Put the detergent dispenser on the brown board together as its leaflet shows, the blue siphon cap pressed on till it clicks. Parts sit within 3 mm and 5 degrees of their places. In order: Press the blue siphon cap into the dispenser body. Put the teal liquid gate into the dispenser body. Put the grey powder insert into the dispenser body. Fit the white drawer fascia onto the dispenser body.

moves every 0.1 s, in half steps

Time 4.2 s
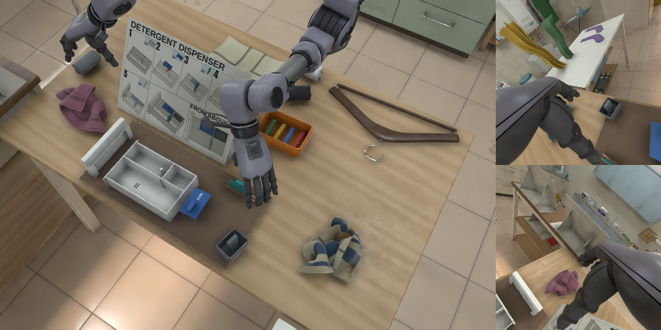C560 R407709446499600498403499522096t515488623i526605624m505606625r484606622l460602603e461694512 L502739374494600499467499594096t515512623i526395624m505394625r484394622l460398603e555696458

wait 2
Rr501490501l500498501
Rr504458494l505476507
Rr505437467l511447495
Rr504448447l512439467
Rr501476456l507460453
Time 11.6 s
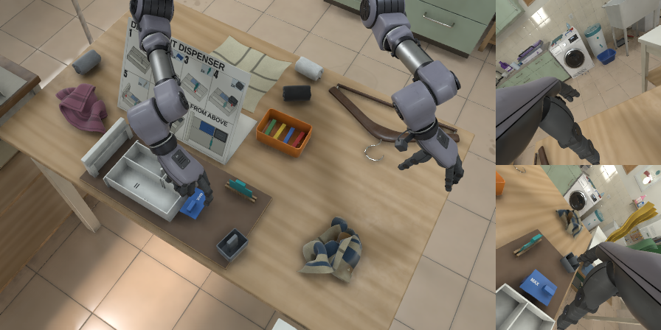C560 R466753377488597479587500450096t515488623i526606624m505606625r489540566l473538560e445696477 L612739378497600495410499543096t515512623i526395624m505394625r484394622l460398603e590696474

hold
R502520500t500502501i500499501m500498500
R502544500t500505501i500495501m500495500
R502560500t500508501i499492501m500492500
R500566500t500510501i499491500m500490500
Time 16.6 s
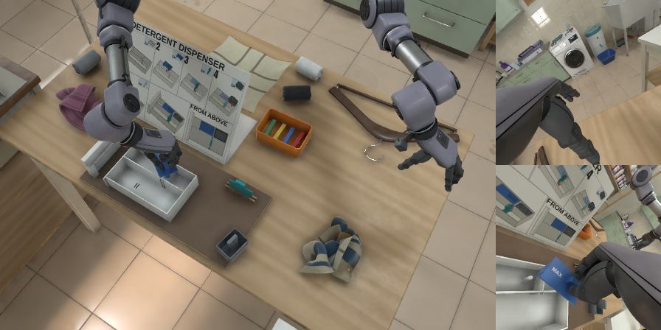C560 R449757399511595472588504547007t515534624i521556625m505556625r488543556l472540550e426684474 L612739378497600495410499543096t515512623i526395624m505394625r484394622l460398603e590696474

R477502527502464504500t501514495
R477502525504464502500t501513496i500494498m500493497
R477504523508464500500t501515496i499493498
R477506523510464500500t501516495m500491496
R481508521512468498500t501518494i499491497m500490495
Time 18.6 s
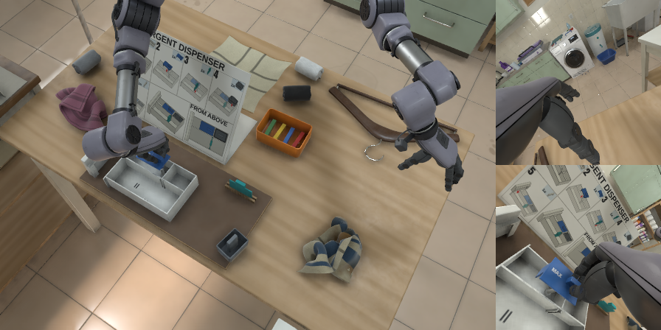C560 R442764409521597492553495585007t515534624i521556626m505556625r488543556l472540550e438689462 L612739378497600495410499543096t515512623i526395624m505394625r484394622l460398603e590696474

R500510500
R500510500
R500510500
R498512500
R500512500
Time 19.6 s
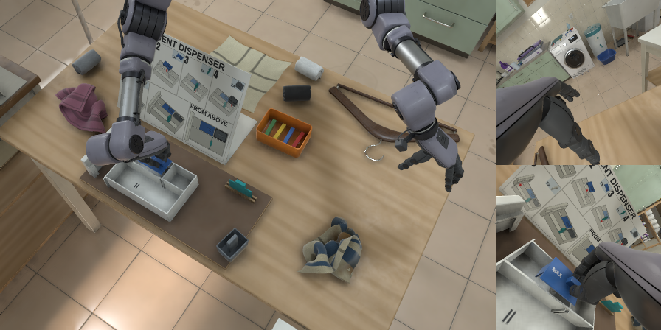C560 R442770409521597492553495585007t515534624i521556626m505556625r488543556l472540550e442690459 L612739378497600495410499543096t515512623i526395624m505394625r484394622l460398603e590696474

R500512500
R500512500
R500510498
R500510498
R500512500
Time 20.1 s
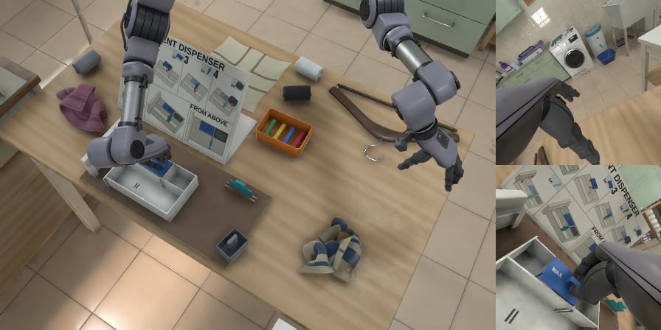C560 R442773409521597492553495585007t515534624i521556626m505556625r488543556l472540550e445690456 L612739378497600495410499543096t515512623i526395624m505394625r484394622l460398603e590696474

R500512500
R500510498
R500510500
R500512500
R500510500t501514496m500491496
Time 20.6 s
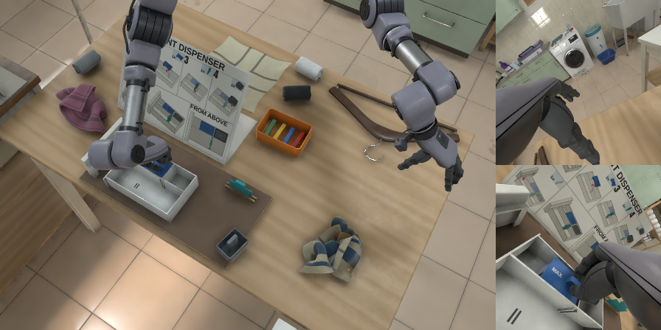C560 R442775409522597493553495585007t515534624i521556626m505556625r488543556l472540550e447689453 L612739378497600495410499543096t515512623i526395624m505394625r484394622l460398603e590696474

Rt502515495i499492497m500490495
Rt502517494m500489494
Ri499491497
Rt501515495i499492497m500490495
R500506500t501507498i500496499m500496498
R500500500t500499500i500501500m500500501
R500496500m500501500
R500490500t500499500i500501500
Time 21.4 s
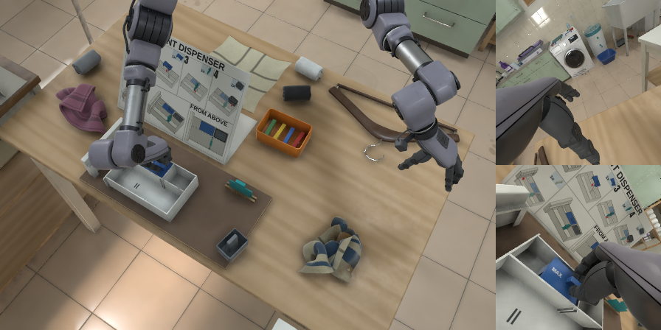C560 R442775409521597493553495585010t515532625i521558626m505557626r488543556l472540550e446690454 L612739378497600495410499543096t515512623i526395624m505394625r484394622l460398603e590696474

R500474500i500501500m500501499
R500458500t500498500i500502500m500502500
R502450500498500502500t500495500i501506500m500506500r500499502l500499501
R510450498494500502500t500492500i501510500m500509500r500499505l500499504
R530464495486500504500t500493500i501510500m500509500r500499505l500499505
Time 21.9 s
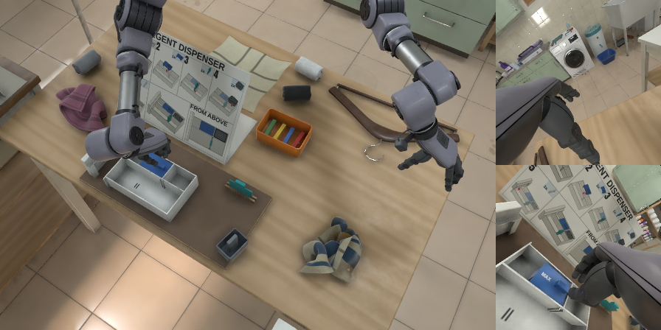C560 R443764408520598490553498585020t515528625i522563626m505563625r488542558l472539552e439689463 L612739378497600495410499543096t515512623i526395624m505394625r484394622l460398603e590696474

R552478490474500505500t500496500r500499505l500499505
R576490489470500503500m500503500r500499505l500499504
R587496483472500499500r500499504l500499504
R593500477480500495500r500499503l500499503
R593500475490500492500i500499500r500499502
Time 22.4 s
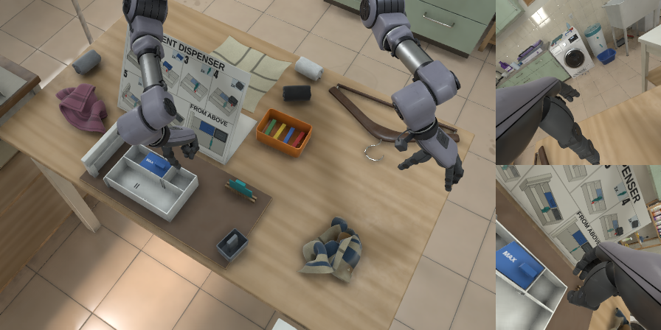C560 R463761403517593468553518583031t515524624i523570626m505569625r489541565l473538559e443695474 L612739378497600495410499543096t515512623i526395624m505394625r484394622l460398603e590696474

R593500473502500488500
R591500473512500490500
R593502471516500493500
R595506473518500495500
R583518477516500497500
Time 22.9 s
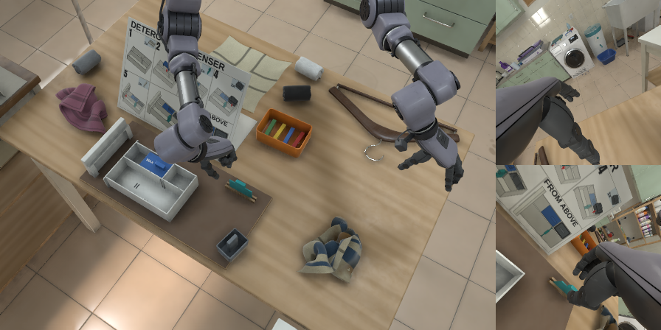C560 R488762396525594477554506584030t515524624i522569626m505569625r489540566l473538559e465699462 L612739378497600495410500543096t515512623i526395624m505394625r484394622l460398603e590696474

R567532482512500498500
R542538489
R520534495
R504522498500502502500
hold
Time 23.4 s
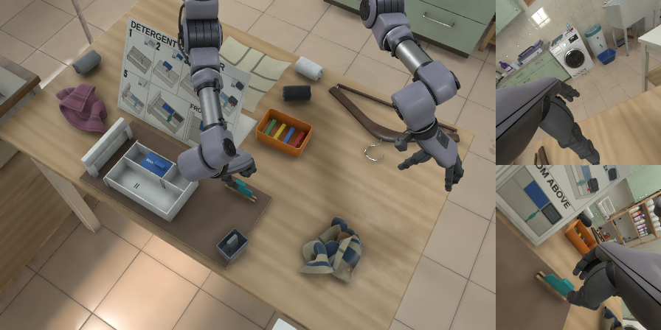C560 R499770393526595483554501584030t515524624i522569626m505569625r489540566l473538559e476698454 L612739378497600495410499543096t515512623i526395624m505394625r484394622l460398603e590696474

R500502500500500500500
hold
Rt500501500i500497500
R500506502t500505500i499494500m500496500
R498516502t500506500i499493499m500495500
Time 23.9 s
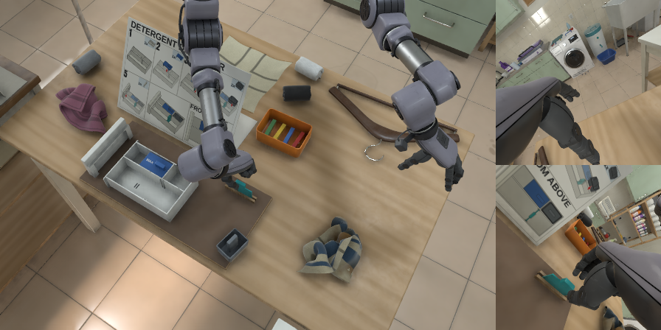C560 R499771393526595483554501584027t515525625i522566626m505569625r489540566l473538559e477698454 L612739378497600495410499543096t515512623i526395624m505394625r484394622l460398603e590696474

R498522502i499493499m500495500
R500522500t500505500i499494500m500495500
R500520500t500504500m500495500
R500514500t500505500i500495500m500495500
R500508500t500505500i499494500m500495500
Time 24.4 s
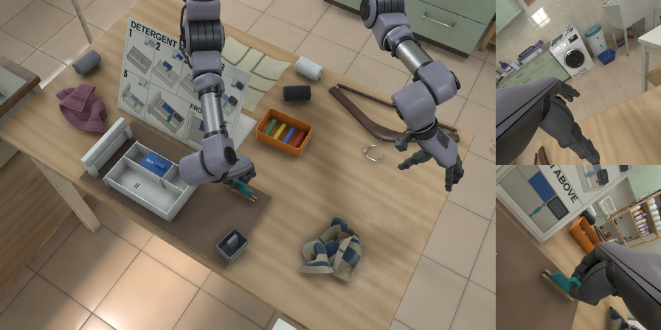C560 R498776393526595483554500584011t515533625i521558626m505560625r489540566l473538559e478697451 L612739378497600495410499543096t515512623i526395624m505394625r484394622l460398603e590696474

Rt500505500i499494500m500495500
Rt500500499i500499500m500495500
Ri500500499m500495500
Rt501507498i499494498m500498499
Rt502515497i499491498m500497498r500500498l500500498
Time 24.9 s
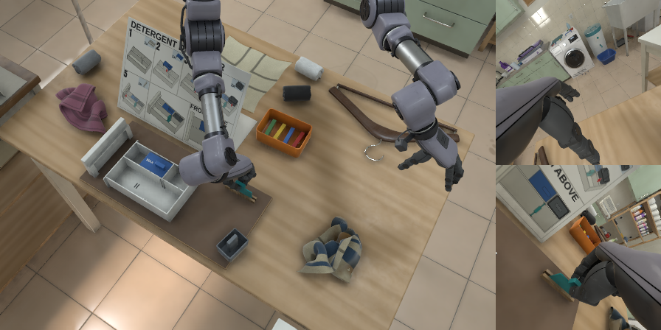C560 R499776394526595483554500584008t514533624i521555626m505555626r489540566l473538559e478697451 L612739378497600495410499543096t515512623i526395624m505394625r484394622l460398603e590696474

Rt502521494i499488497m500495497r500500497
Rt502521493i499488495m500493496l500500497
Ri499487495r500500497
R500486500t503519493r500500497l500500498
R500464500l500500498
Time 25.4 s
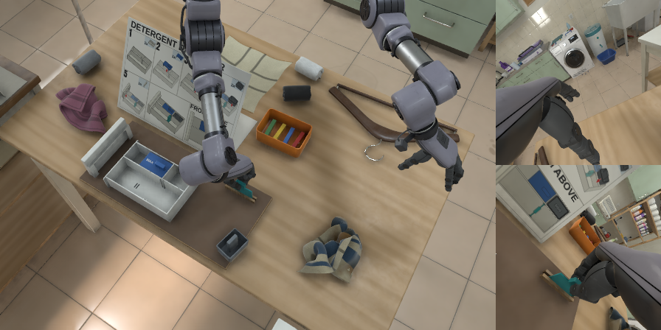C560 R499775394526595483554500584005t514535625i521555627m505556625r489540562l473538556e478697452 L612739378497600495410499543096t515512623i526395624m505394625r484394622l460398603e590696474

R490442500500506500500r500500497l500500498
R480426497498514500500
R468436499498524500500r500501497l500501498
R458458499498530500500
R454474498498534500500
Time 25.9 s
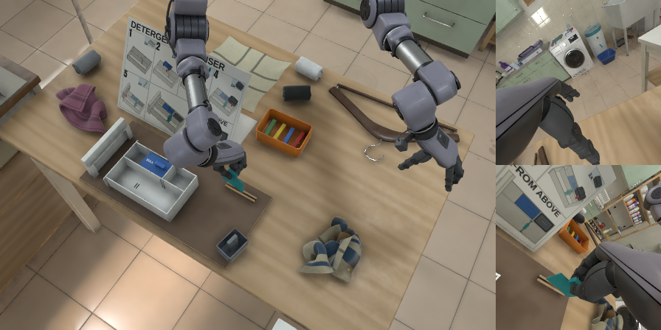C560 R492760393521595477567502574005t514536625i521555627m505556625r488541558l473538553e466699462 L612739378497600495410499543096t515512623i526395624m505394625r484394622l460398603e590696474

R454486498498536500500r500501498l500501498
R456494499498536498500
R454498498498536498500
R452498496500536500500
R452500496500538500500
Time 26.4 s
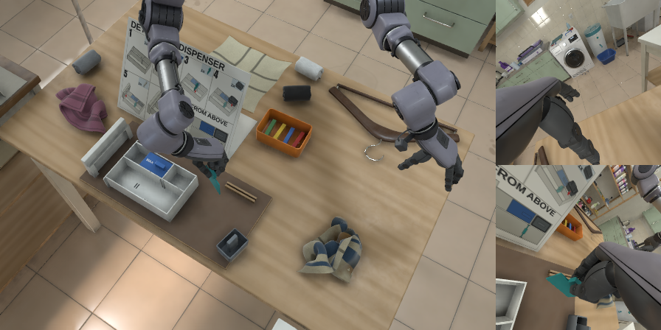C560 R479758392512595471588503547005t514536625i521555627m505556625r488542556l472539551e449697471 L612739378497600495410499543096t515512623i526395624m505394625r484394622l460398603e590696474

R454500496500538500500
R454500498500536500500
R454500498500534498500
R454502498502534498500t503518494i499486495r500501500l500501500
R454500496502536500500
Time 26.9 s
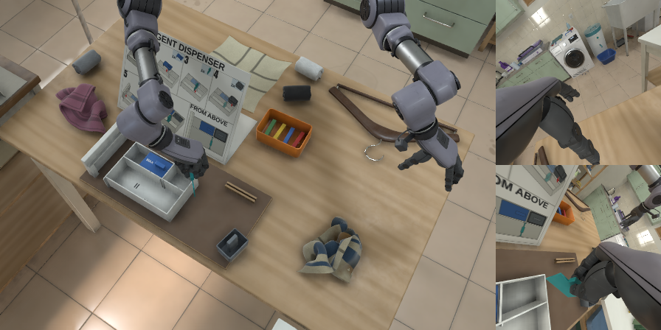C560 R466758392502595470599502514005t514536625i521555627m505556625r488542556l472539551e436692478 L612739378497600495410499543096t515512623i526395624m505394625r484394622l460398603e590696474

R456500497502536500500
R454500496502536498500
R454500496502536498500
R454500496502536500500
R456500497502534500500
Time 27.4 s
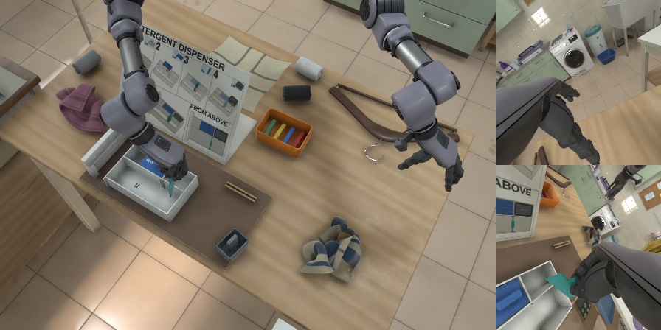C560 R453758391493596473598502480005t514535625i521555627m505556625r488543556l472540551e427686483 L612739378497600495410499543096t515512623i526395624m505394625r484394622l460398603e590696474

R456502497504534498500
R454502494506536498500
R458502495506532498500
R464504497504528498500
R472510499504520498500
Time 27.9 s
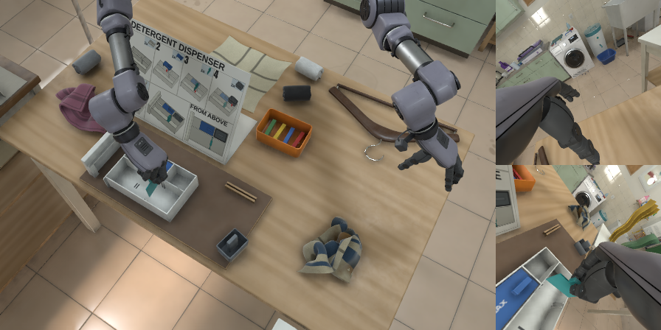C560 R441758390488597481587501451005t514535625i521555627m505556625r488543556l472540551e423682485 L612739378497600495410499543096t515512623i526395624m505394625r484394622l460398603e590696474

R484518499502512500500
R496516498
hold
hold
R498498500500500500500
